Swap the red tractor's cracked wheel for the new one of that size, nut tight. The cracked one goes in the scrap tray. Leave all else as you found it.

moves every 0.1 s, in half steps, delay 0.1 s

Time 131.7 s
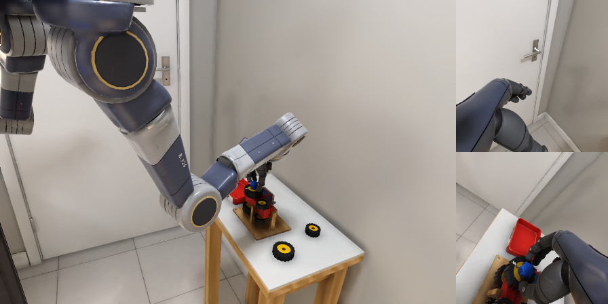C524 R531611443500600500477500597035t515522624i524572626m506571625r490541563l479539557e490578368 L399534500564576512513505401096t515512623i521394624m504394625r487393622l472396602e357571449

R498500496501602499500r500500502l500500502
R500498497501602499500e443514480
R499498499500602500500e448506504
R496500499499602499500r500499501e454500523
R494502497499602499500
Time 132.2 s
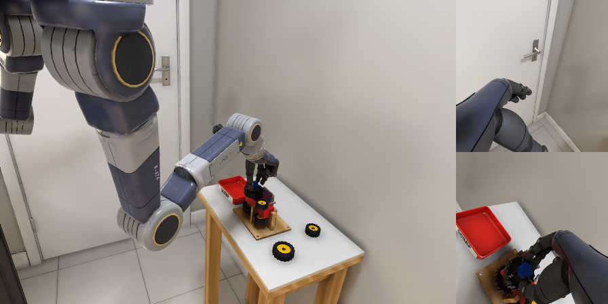C524 R531611442499600501569500573035t515522624i524572626m506571625r490541565l478539559e473584361 L399534500564576512513505401096t515512623i521394624m504394625r487393622l472396602e357571449

R494500497499604501500r500499501
R497500500499606501500e492478571
R496500502497608500500
R493500502497608500500
R494498500497608500500
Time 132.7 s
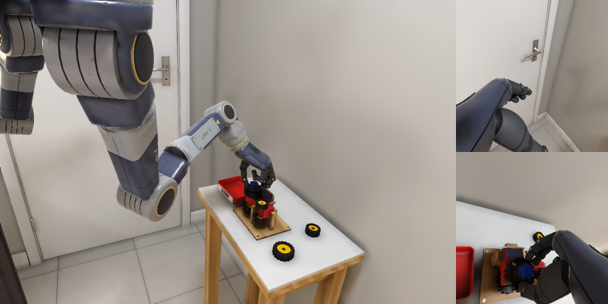C524 R530611442500600501598501480035t515522624i524572626m506571625r490540566l478539559e468580376 L399534500564576512513505401096t515512623i521394624m504394625r487393622l472396602e357571449

R494498500497608500500t500502500i500497500m500499500
R496496502499608501500t500510500i500489500m500491500
R497496503499606501500t500503500i499498500m500499500
R497496500499574501500i500497499m500499500
R497496497500530500500t500504500i500498499m500495500
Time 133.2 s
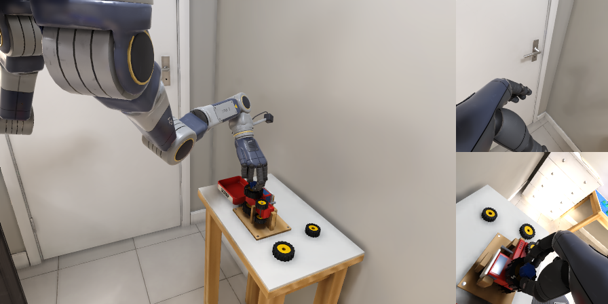C524 R529611443500600500536500407025t515527624i524566626m507567625r490540566l478539559e475561401 L399534500564576512513505401096t515512623i521394624m504394625r487393622l472396602e357571449

Rt500504500i500499500m500496500
Rt500505500i500501500m500495500
Rt500503499i500499500m500499500
Rt500508498i499496499m500497499r500500498l500500499
R501498499500498500500t500509497i499495499m500497498r500500497l501500497
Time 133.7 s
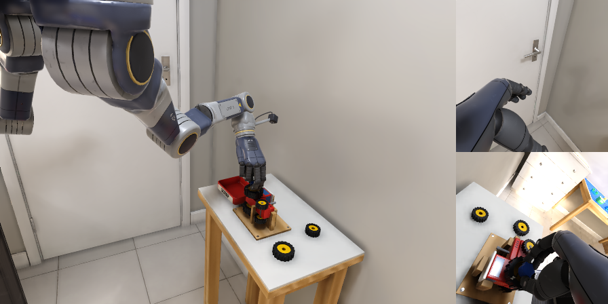C524 R529611443500600500530500405018t515531624i524565625m506563625r490540566l478539559e477558404 L399534500564576512513505401096t515512623i521394624m504394625r487393622l472396602e357571449

R503498497500466500500r500500497
R501500496500422500500t501509498i499495499m500497499r500500497l501501497
R500500494500398500500t502510497i499493498r500500497
R500498494500392500500t502512496i499492498m499496499r500500497l500500498
R503500494500392500500t502514495i499491497m499495498r500500497l500500498
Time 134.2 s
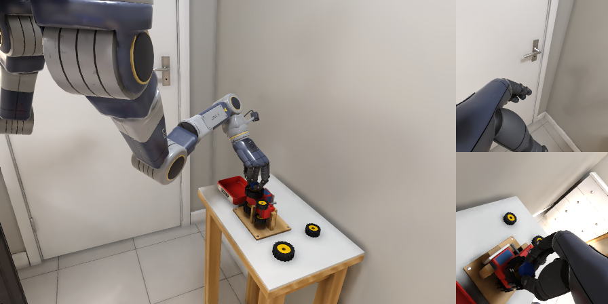C524 R529611442500600500579500438015t515533624i523565625m507561624r490540561l479540555e471569393 L399534500564576512513505401096t515512623i521394624m504394625r487393622l472396602e357571449

R504500496500392500500t502516495i499490497l500500498
R503498497501392499500r500501497l500501498
R503498497501392499500t502517494i499489497m500495498l500501498
R503498500500394500500
R504498498500396500500r499501499l500501499
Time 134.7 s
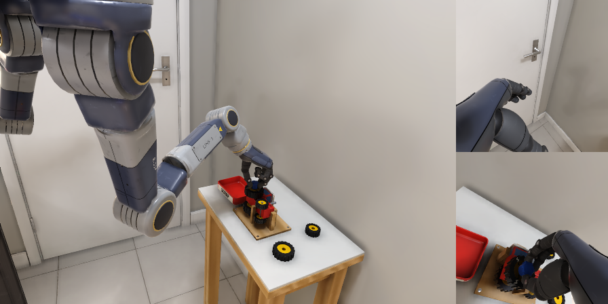C524 R530611442500600500593500537013t515534623i524564625m506559624r490541557l479541552e469583368 L399534500564576512513505401096t515512623i521394624m504394625r487393622l472396602e357571449

R506498500503398500500e528504469
R504498501501398501500e549498480
R503500500500398500500i498488496r500502499
R503500500501398501500
R501498501500396503500
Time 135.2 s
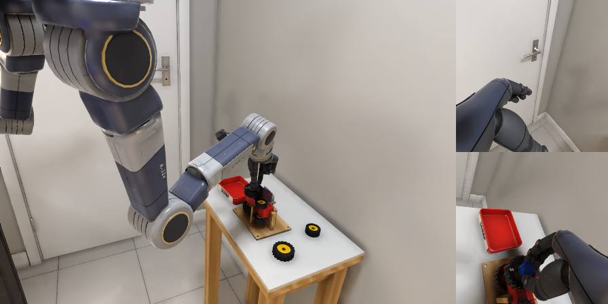C524 R530611443501600500521500598013t515534623i524564625m506559624r490543556l478542551e477583362 L399534500564576512513505401096t515512623i521394624m504394625r487393622l472396602e357571448

R501498501500392500500
R500500500500392500500
R500498500501392501500
R499498499501392501500
R499498499500392500500
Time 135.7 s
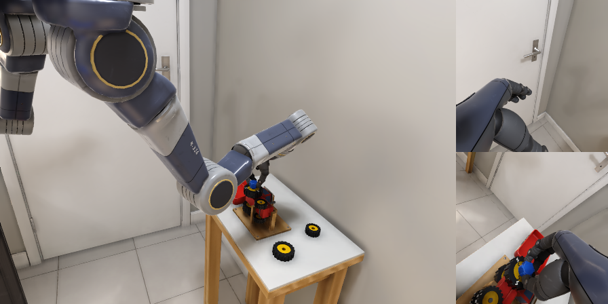C524 R530611444500600501427500568013t515534623i524564625m506559624r490543556l478542551e497573374 L399534500564576512513505401096t515512623i521394624m504394625r487393622l472396602e357571448

R499498499500412500500t501509497i499493498m500498499
R499498499500452500500t500501500i500499500m500499500
Rt500499500i500501500m500501500
R498498496500504500500t500498500i500503500m500503500
R501500496500530500500t500497500i500504500m500504500
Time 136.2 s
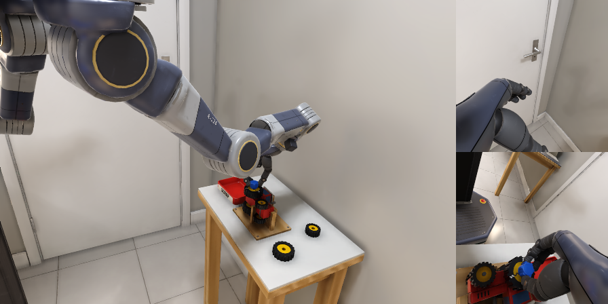C524 R530610444500600500403500523016t515531624i524565625m506560624r490543556l478542551e508559384 L399534500564576512513505401096t515512623i521394624m504394625r487393622l472396602e357571448

R503500497500570500500t500493500i500507500m500508500r500499502l500499501
R501500496500598500500t500492500i500504500m500508501r500497503l500498503
R501500493500606500500i499502500m500507501r500498506l501498506
R501498493500608500500r500500505l500500504
R500498494500608500500r500500503l500500503
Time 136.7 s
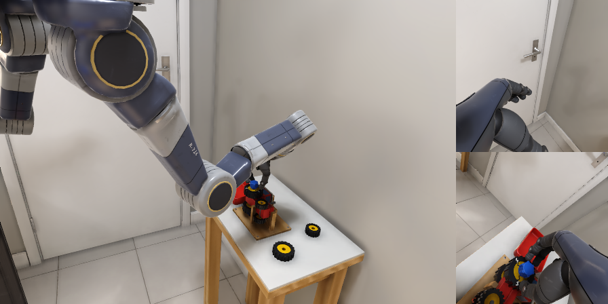C524 R531611443500600500446500584033t514523624i524571625m506570625r490541561l478540556e497573373 L399534500564576512513505401096t515512623i521394624m504394625r487393622l472396602e357571448

R498500496501606499500r500500502l500500502
R500500497501604499500r500500502
R498498496500602500500r500500502
R497498497500602500500r500500502l501500501e449512488
R499498499501602499500m500501500e448506509
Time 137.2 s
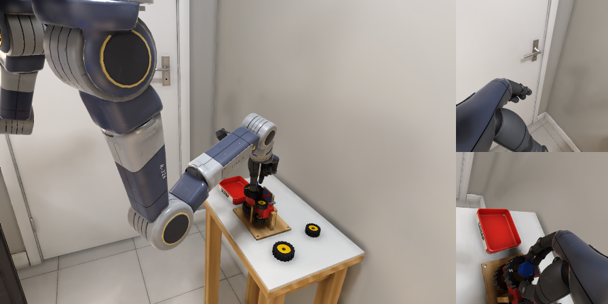C524 R531610442500600500543501590034t514523624i523571625m506571625r490541564l478540558e477583361 L399534500564576512513505401096t515512623i521394624m504394625r487393622l472396602e357571449

R496500499500602500500r500499501l500499501e456498527
R494502497500602500500l500499501
R496500499497604500500
R497500500497606500500
R496498502497608500500
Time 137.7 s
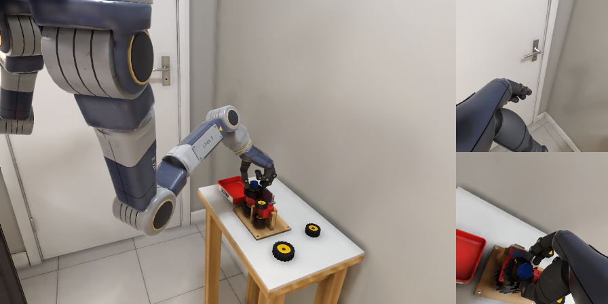C524 R530610442499600501599500513034t514523624i523571625m506572625r490540566l479539560e468582368 L399534500564576512513505401096t515512623i521394624m504394625r487393622l472396602e357571449

R493498502497608500500
R493498502499608501500
R494498500499608501500t501504500i500495500m500496500
R497498500499608501500t501511500i500489500m500489500
R499496501497596500500m500489500
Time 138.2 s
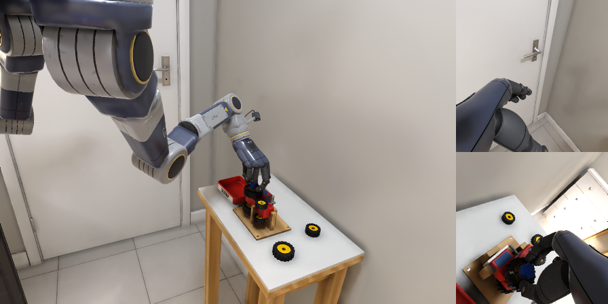C524 R529611442500600501562501421030t515525624i524569625m506570625r490540566l479539560e471569394 L399534500564576512513505401096t515512623i521394624m504394625r487393622l472396602e357571449

R497496500499556499500t500502500i500499500m500499500
R499496499500518500500t501506498i499497498m500500499r500501498l500500498
Rt502513495i499494497m500497497r500500497l501500497
Rt501507498i499496499m500498499r500500497
R500498497t500504499i499495499m500499500r500500497l501501497
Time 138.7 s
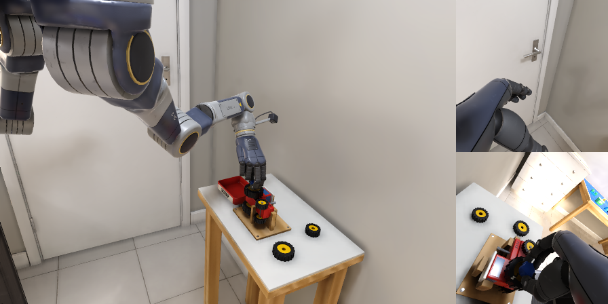C524 R529610443500600500530500405015t515533623i524564625m506562623r490540563l479539557e477557404 L399534500564576512513505401096t515512623i521394624m504394625r487393622l472396602e357571449

Ri499494499r500500497
Rr500500497l501501498
Rt501505499m500499500r500500497l500500498
R500498497501476499500
R501500496503434500500t501506499i500494499r500501497l500500498
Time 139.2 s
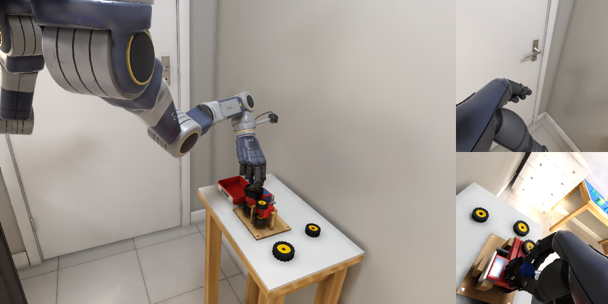C524 R529610443500600500533500406016t515531623i523564625m506561624r490540559l479540554e477557404 L399534500564576512513505401096t515512623i521394624m504394625r487393622l472396602e357571449

R501500493500406500500e455574431
R501498493500398500500t501508499m500499500l500501498
R501498496500396500500t501510497i499493498m500498499r499501499
R503498497500396500500t502512496i498492497m500497499l500501499
R503500497500396500500t502513496i498491497m500497499r500502499l500501499
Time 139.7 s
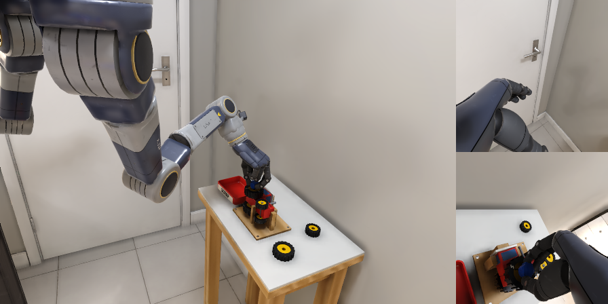C524 R529610442499600500595501468015t514532624i524563626m506560623r490541557l478541551e468575385 L399534500564576512513505401096t515512623i521394624m504394625r487393622l472396602e357571449

R503500497501396499500t503515496i498490497m500496499
R503498497501398499500t503516495i498489497
R503498497500400500500
R504498498500400500500t502517494i498486496m500494498
R504498501503400500500r499500500e534502477
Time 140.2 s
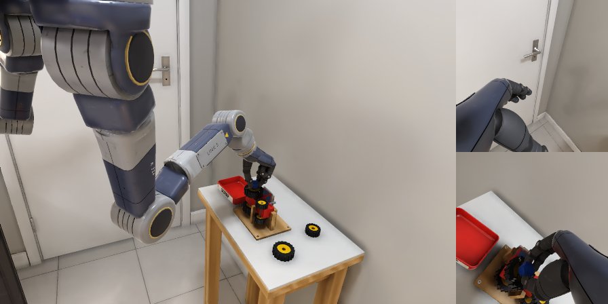C524 R530610442500600499579501561014t515533624i523564626m506559624r490543556l478542551e469583365 L399534500564576512513505401096t515512623i521394624m504394625r487393622l472396602e357571449

R504500501501398501500e551498489
R504500498501400501500
R503500500501400501500
R501500501500398500500
R501498501500396500500
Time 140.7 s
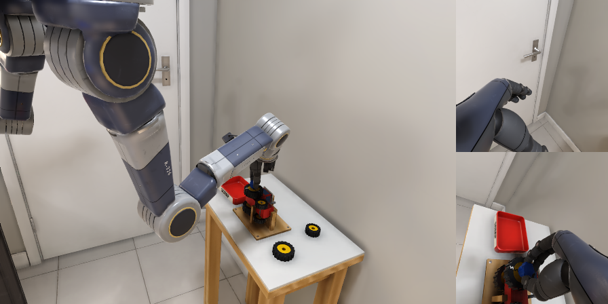C524 R531610443501600500495500600013t515532624i523563626m506558624r490543556l478542551e480582365 L399534500564576512513505401096t515512623i521394624m504394625r487393622l472396602e357571449

R500498500500396503500
R500498500499396501500
R499498499500396500500
R499496499500412500500
R500494497499454501500
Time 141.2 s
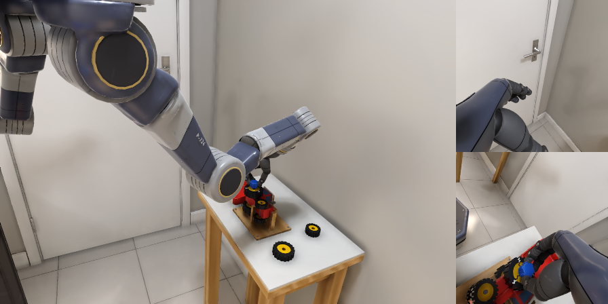C524 R530610444501600500414500551013t514532624i523563626m506558624r490543556l478542551e501569378 L399534500564576512513505401096t515512623i521394624m504394625r487393622l472396602e357571449

R500490497
R500488497t503516495i499488496m500497498
R500490497t502512497i499490497m500499499
hold
R500498497m500498499
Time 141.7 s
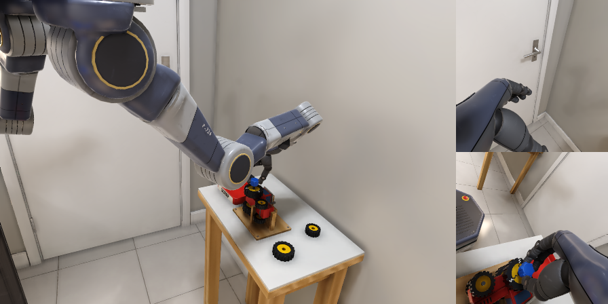C524 R530608444500600500409500540014t514532624i524563626m506559624r490543556l478542551e505564382 L399534500564576512513505401096t515512623i521394624m504394625r487393622l472396602e357571449

hold
hold
R500488497
R503478494500504500500t503511497i498491497
R512480484500512500500
R524492471501518501500
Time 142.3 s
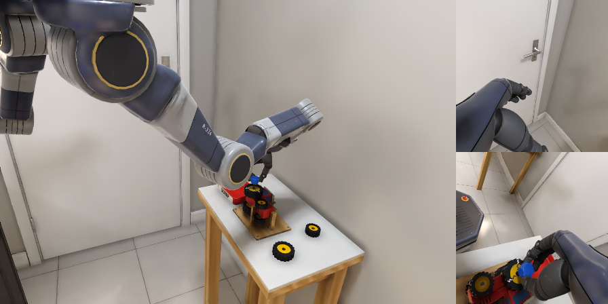C524 R531606443500600500409500542014t514532624i524563626m506559624r490543556l478542551e505564382 L399534500564576512513505401096t515512623i521394624m504394625r487393622l472396602e357571449

R539506454501526501500
R553518443500530500500
R557524438500532500500
R557524438500532500500t503512497i498490497
R557524438499532499500
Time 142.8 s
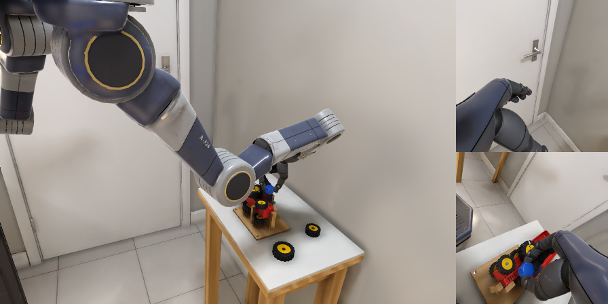C524 R542608431499600500422499563014t515532624i524563626m506559623r490543556l478542551e505568373 L399534500564576512513505401096t515512623i521394624m504394625r487393622l472396602e357571449

R554524438499534499500
R554522438500534500500
R556522440500532500500
R551522444500532500500
R545522451501532499500t503511497i499491497m500499500
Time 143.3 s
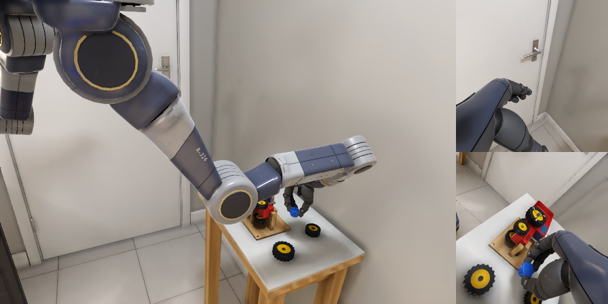C524 R558615414499600500446499584014t515532624i524563626m506559623r490543556l478542551e507571365 L399534500564576512513505401096t515512623i521394624m504394625r487393622l472396602e357571449

R538532459500528497500
R531544463499522499500
R519560477500516500500
R508568491500512500500t503513496i498490497m499498499
R500558497499508499500t503514496i498489497m499497499
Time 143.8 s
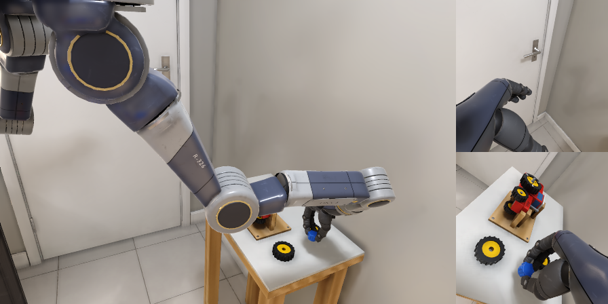C524 R568626404499600500468499595014t515532624i524563626m506559624r490543556l478542551e507571361 L399533500564576512513505401096t515512623i521394624m504394625r487393622l472396602e357571449

R499540499500504497500t503515495
R499528499t503512496i498490497m500498500
R499520499t502507498i499493498m501500500
R499510499500504500500t501502500i499497500m500500499
R499504499500506500500t500499500i500501500m500501500
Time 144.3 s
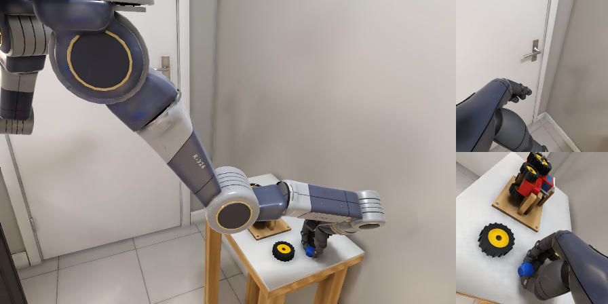C524 R568638404500600500472500596014t515532624i524563626m506559624r490543556l478542551e508571361 L399534500564576512513505401096t515512623i521394624m504394625r487393622l472396602e357571449

Rt500498500i500502500m499502500
Rt500497500i500503499m500503500
Rt500496500i500504500m500504500
Rt500493500i500508500m500509501r500498504l500499504
Rt500493500i499508499m500508501r500499504l500499503
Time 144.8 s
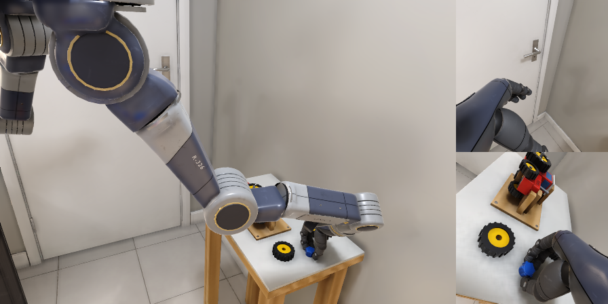C524 R568639404500600500474500597021t515529624i524566626m506562624r490543556l478542551e507572360 L399534500564576512513505401096t515512623i521394624m504394625r487393622l472396602e357571449

Rt500496500r500498507l501498505
R500498500i499501500m501503501l500500503
R500492500i500498501r500500503l500501503
R499482499i500498500r500500502l500500502
R499464499501498499500t500492500i500506500m500508500r500500502
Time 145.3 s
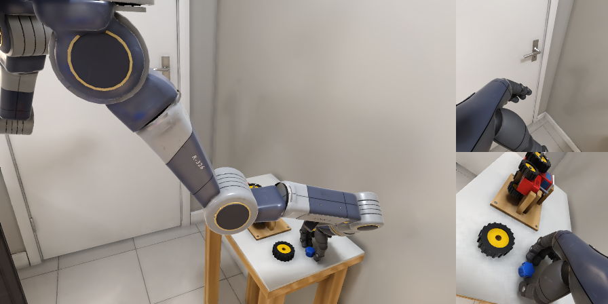C524 R568638404500600500474500597035t515522624i523573626m506571625r490540563l478540556e507572360 L399534500564576512513505401096t515512623i521394624m504394625r487393622l472396602e357571449

R499442499504494496500t500484500i500515500m500516500
R500424497505488494500t500484500i500516500m500516500r500500501l501500501
R497412497504484493500t500489500r500500501
R493406502505482491500
R481408512508482491500l500499501
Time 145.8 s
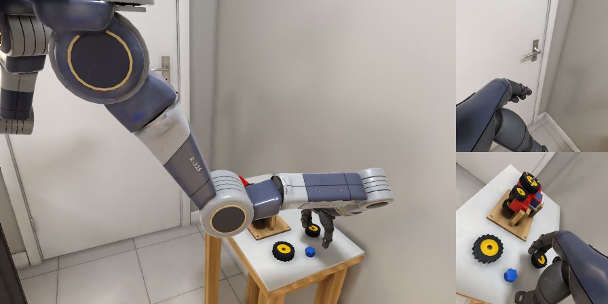C524 R568621404505600503466498594067t515506625i524588626m507588626r490540566l479540558e505573360 L399534500564576512513505401096t515512623i521394624m504394625r487393622l472396602e357571449

R470424524508480491500
R460452534508476488500
R452476546509474487500
R444492552511474488500
R436502558511472488500
